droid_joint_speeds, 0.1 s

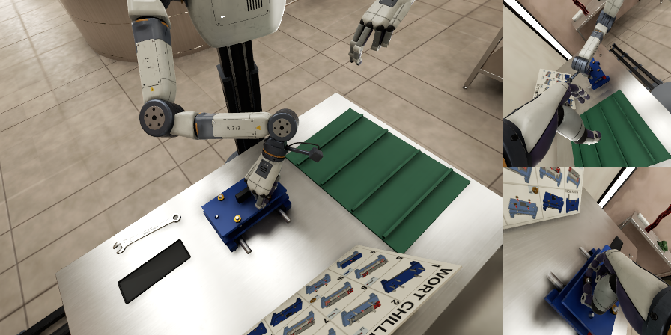R joints 48 15 -69 88 15 -111 111, 552 -89 83, 1 0 -100, 57 -82 0, 6, tips 13 32 107, 19 60 109, 6 45 63, -10 43 56, -22 41 51. L joints 109 83 -97 129 114 -63 -25, 388 243 347, 0 0 -100, -37 93 0, 70, tips 15 -5 125, 24 -89 125, 6 -89 125, -10 -40 66, -22 -40 59. Torso joints 839. Base. Camera 898 -171 745, -57 9 -82, 29 95 -10

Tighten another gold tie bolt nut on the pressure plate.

[0.02, 0.05, -0.01, 0.06, 0.04, 0.05, -0.11, 1.00, -0.040, -0.080, 0.036, -0.010, 0.080, 0.045, 0.000, 0.000, 0.000, 0.000, 0.000, 0.000, 0.000, 0.000, 0.000, 0.00, 0.00, 0.00, 0.01, 0.00, 0.00, 0.01, 0.27, 0.000, 0.000, 0.000, 0.000, 0.000, 0.000, 0.000, 0.000, 0.000, 0.000, 0.000, 0.000, 0.000, 0.000, 0.000, 0.000, 0.000, 0.000, 0.00]
